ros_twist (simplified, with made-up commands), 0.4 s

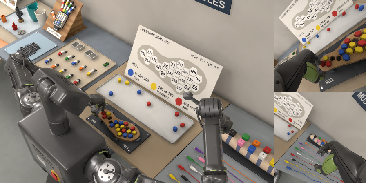R 421 -332 360, -18 3 -98, 98 -2 -18, 38, tips 15 21 124, 24 73 125, 6 73 125, -10 40 66, -21 39 59. L 370 283 45, 2 0 -100, -100 -4 -2, 17, tips 15 -23 124, 15 -67 124, 6 -43 74, -10 -41 66, -21 -39 59. Base. Camera -285 -708 1373, 48 51 -71, 70 -71 -4

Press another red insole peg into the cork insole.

right_twist: {linear: {x: 0.005, y: 0.002, z: -0.001}, angular: {x: 0.00, y: 0.00, z: 0.00}}
right_gripper: {position: 0.038}
right_thumb: {thumb_x: 0.000, thumb_y: 0.000, thumb_z: 0.000}
right_index: {index_x: 0.000, index_y: 0.000, index_z: 0.000}
right_middle: {middle_x: 0.000, middle_y: 0.000, middle_z: 0.000}
right_ring: {ring_x: 0.000, ring_y: 0.000, ring_z: 0.000}
right_little: {little_x: 0.000, little_y: 0.000, little_z: 0.000}
left_twist: {linear: {x: -0.002, y: 0.003, z: 0.035}, angular: {x: 0.00, y: 0.00, z: 0.00}}
left_gripper: {position: 0.021}
left_thumb: {thumb_x: 0.000, thumb_y: 0.000, thumb_z: 0.000}
left_index: {index_x: -0.003, index_y: 0.000, index_z: 0.002}
left_middle: {middle_x: 0.000, middle_y: 0.000, middle_z: 0.000}
left_ring: {ring_x: 0.000, ring_y: 0.000, ring_z: 0.000}
left_little: {little_x: 0.000, little_y: 0.000, little_z: 0.000}
cmd_vel: {linear: {x: 0.000, y: 0.000}, angular: {z: 0.000}}
